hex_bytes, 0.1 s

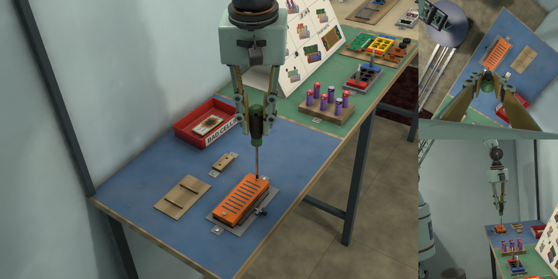R 53 577 753, 1 100 1, -98 0 18, 30. Base. Camera 771, -5 63 77, 100 8 0

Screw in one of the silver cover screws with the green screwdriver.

8007F58007FE7FCA00FFF800800800
